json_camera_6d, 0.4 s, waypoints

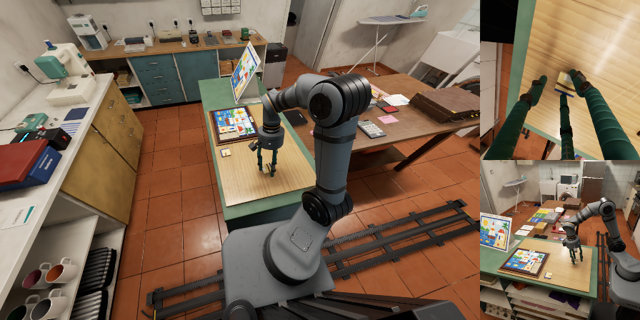R 130 39 723, 7 77 63, -97 -9 22, 57. Base. Head -10 52. Camera 647, 0 -61 -79
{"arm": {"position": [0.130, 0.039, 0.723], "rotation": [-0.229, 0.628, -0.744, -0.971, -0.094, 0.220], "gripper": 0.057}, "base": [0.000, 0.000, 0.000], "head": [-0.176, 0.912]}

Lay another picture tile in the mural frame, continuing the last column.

{"arm": {"position": [0.082, -0.019, 0.744], "rotation": [-0.595, 0.527, -0.607, -0.804, -0.397, 0.443], "gripper": 0.051}, "base": [0.000, 0.000, 0.000], "head": [-0.178, 0.912]}
